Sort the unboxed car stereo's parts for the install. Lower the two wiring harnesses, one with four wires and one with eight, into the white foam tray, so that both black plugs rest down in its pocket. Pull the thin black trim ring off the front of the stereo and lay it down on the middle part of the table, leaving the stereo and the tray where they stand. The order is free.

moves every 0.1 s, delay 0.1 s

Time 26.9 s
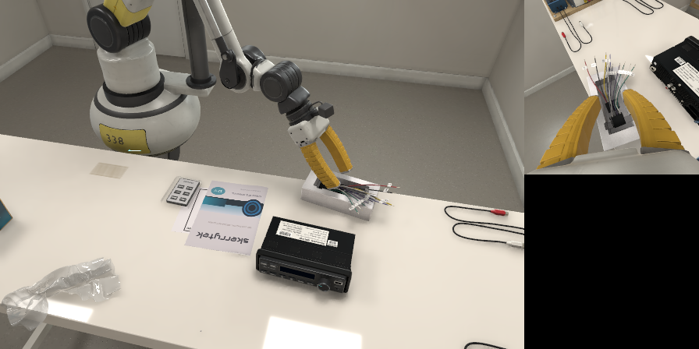C542 R546653419554576463443500418044e457528478

R489461481507494505500
R482467467510492508500
R476478457513489511500
R472491450515488513500
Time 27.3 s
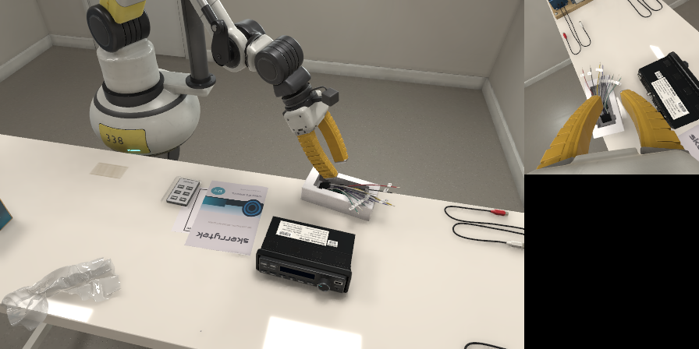C542 R539638408547585478451505413036e445521479

R470499447515488513500
R470502446515488514500
R469504445515489515500
R471511449513490515500
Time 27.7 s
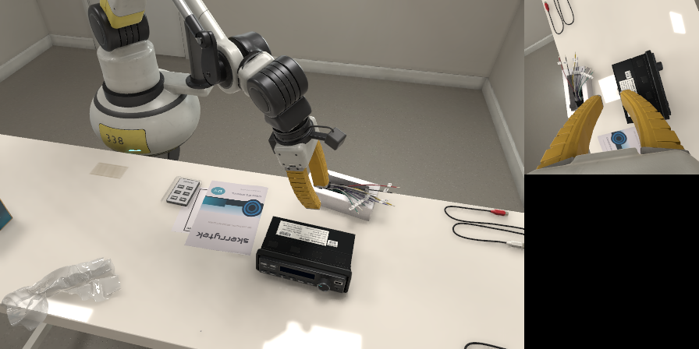C542 R526637385530595507465518408036e445530462

R473519454511492514500
R479527464507495510500
R485532473505496507500
R491529484502498504500
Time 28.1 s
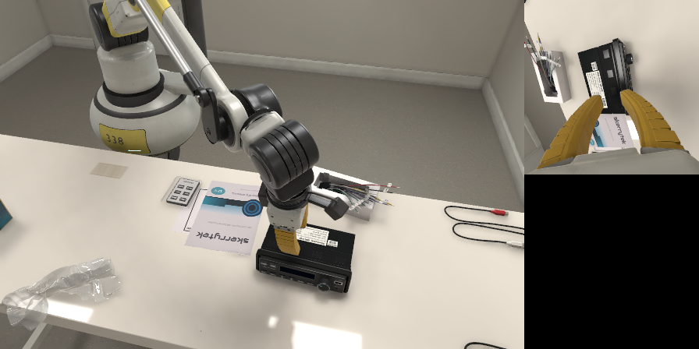C542 R515646367512596525471527408036e450552443

R495523491500499502500
R497511497
R499503499
hold
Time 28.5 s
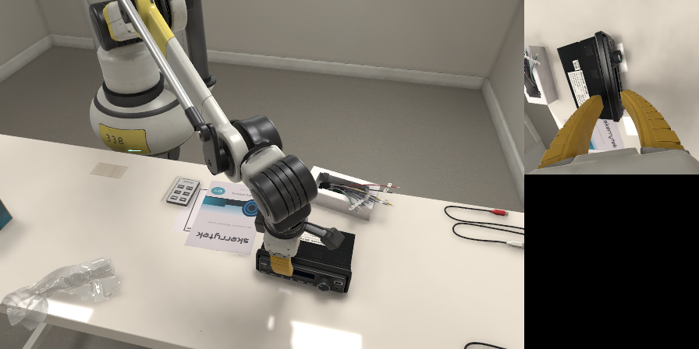C542 R513654363508596526472528408036e452563437

R501500500
hold
R500502500
R500504500
R500506500
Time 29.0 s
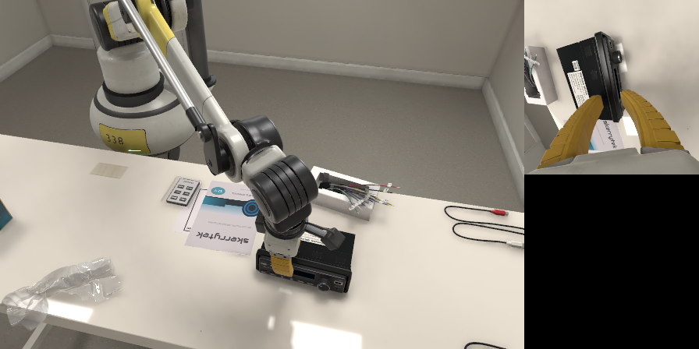C542 R513654363508596526472527408036e452563437

R500506500
R500505500500500501500
R500505500
R500504500
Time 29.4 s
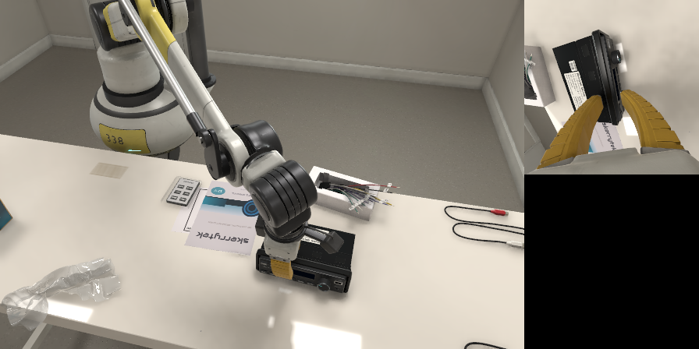C542 R513657363508596526472527408036e452564437

R500503500
R500502500
R500502500
R500502500
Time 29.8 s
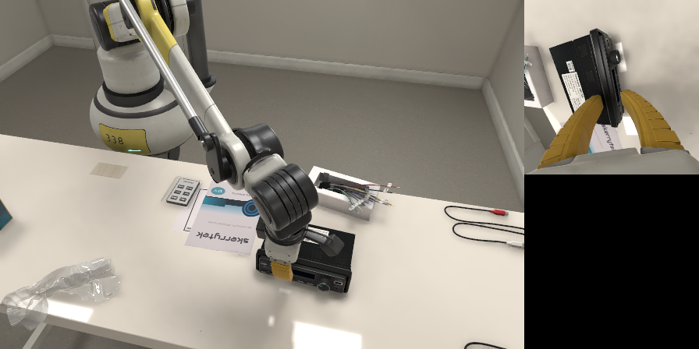C542 R513658363508596526472527408036e453565437

R500502500
R500500500
hold
hold
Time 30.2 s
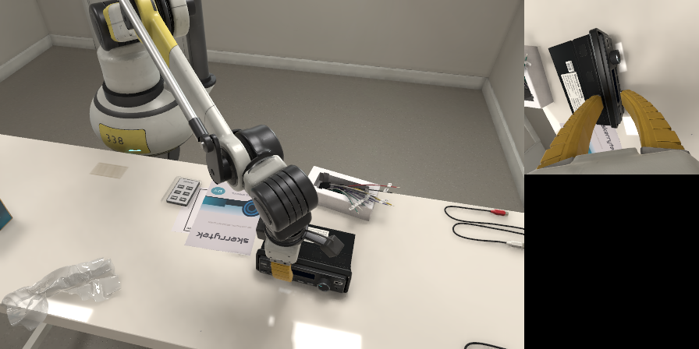C542 R513659363508596526472527408036e453565436

hold
hold
hold
R500500500500500500473
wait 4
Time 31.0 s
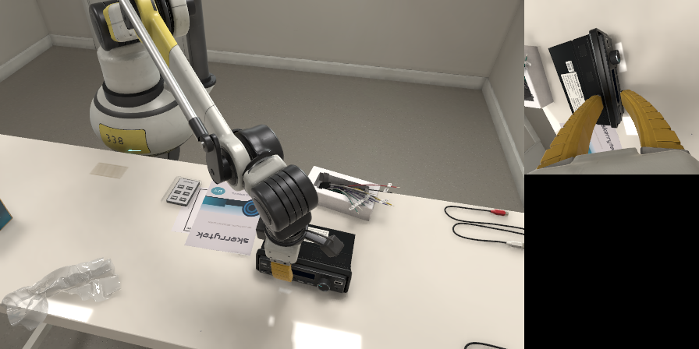C542 R513659363508596526472527408036e453565437

hold
hold
hold
hold
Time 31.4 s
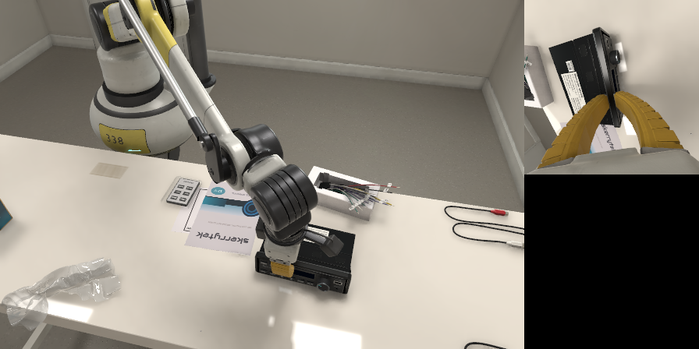C542 R513658363508596526472527408011e452565437

R501501500500500500529
R501499500
R501497500
R499495501
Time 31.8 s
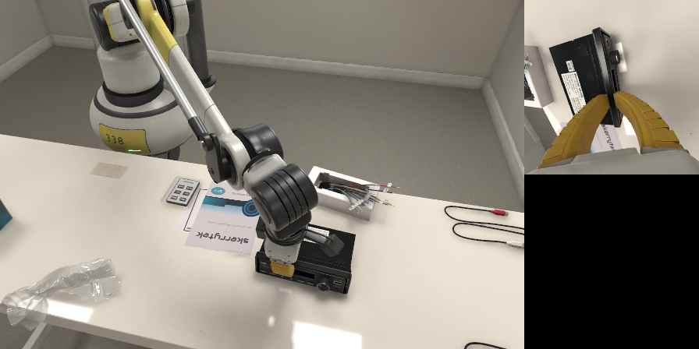C542 R513658363508596526472527408011e453565437

R493489502498497501500
R485486503495492501500
R476490506490485501500
R468498507486480502500
